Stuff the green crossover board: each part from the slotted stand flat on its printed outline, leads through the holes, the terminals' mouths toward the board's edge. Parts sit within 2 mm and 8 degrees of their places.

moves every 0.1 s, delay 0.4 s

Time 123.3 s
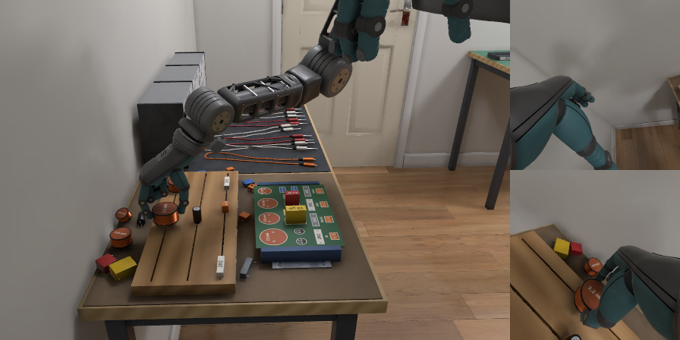C527 R451613428499600500404499471030t515516624i515578625m506544564r490543557e539562500 L529513335499600500590501544096t515512623i521394624m504394625r487393622e618509301

R525480494e511502508
R542488491e522506508
R553496489e530508506
R557501488e535507506
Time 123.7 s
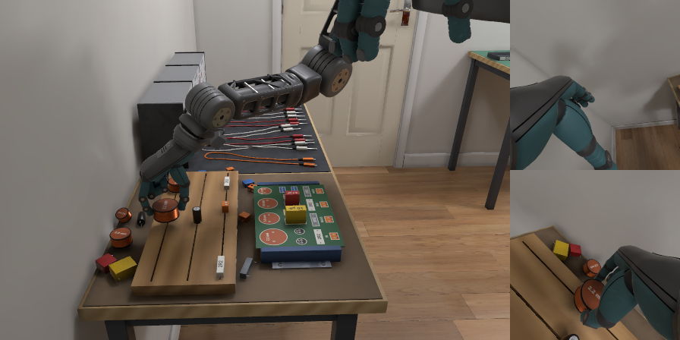C527 R452609427499600500404499471030t515516624i515578625m506545563r490544556e539562501 L529513335499600500590501544096t515512623i521394624m504394625r487393622e618509302

R558503488500501500500e536506505
R558503488
R558503488
R555504489
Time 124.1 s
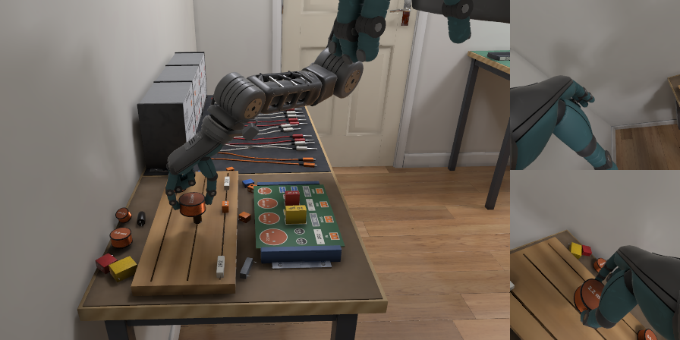C527 R472606424499600500404499471030t515516624i515578625m506545563r490544556e550564505 L529513335499600500590501544096t515512623i521394624m504394625r487393622e618509301

R550506489500501499500
R538510492
R522513495
R508513499
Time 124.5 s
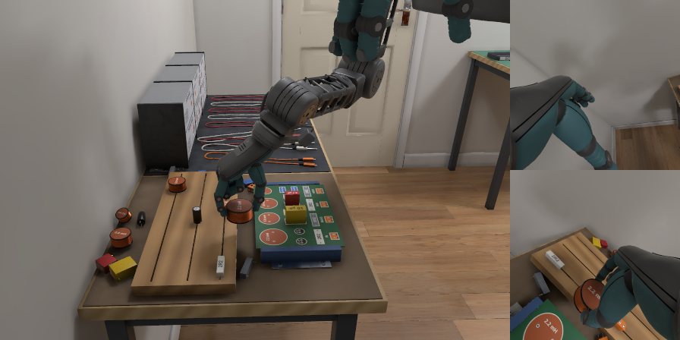C527 R495607419499600500404499472030t515516624i515578625m506545563r490544556e565565506 L529513335499600500590501544096t515512623i521394624m504394625r487393622e618509302

R502508500
hold
R500501500
hold
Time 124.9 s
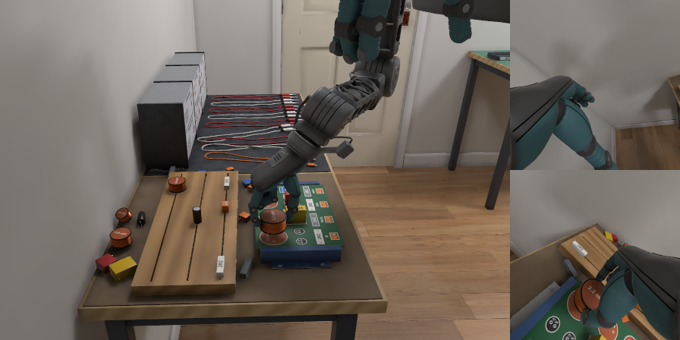C527 R506612417500600500404500473030t515516624i515578625m506545563r490544556e571565506 L529513335499600500590501544096t515512623i521394624m504394625r488393622e618509302

hold
hold
R499501500e493500503
R499502500e490500504
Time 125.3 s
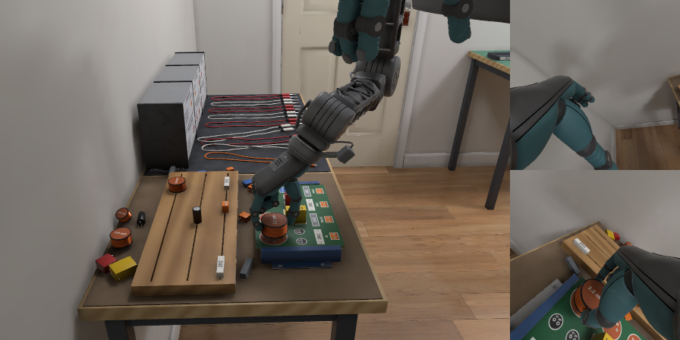C527 R506613417500600500404500473030t515516624i515578625m506545563r490544556e572565506 L529513335499600500590501544096t515512623i521394624m504394625r487393622e618509302

R499502501e492499503
R500502500e497499501
hold
R500502500
hold
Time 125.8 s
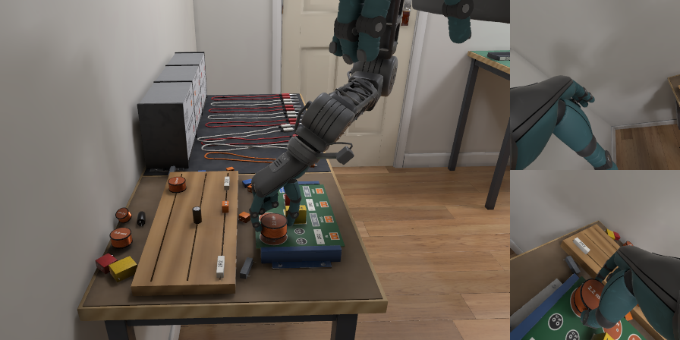C527 R505614417500600500404500473030t515516624i515578625m506545563r490544556e569565507 L529513335499600500590501544096t515512623i521394624m504394625r487393622e618509301

R500502500
R500502500
hold
hold
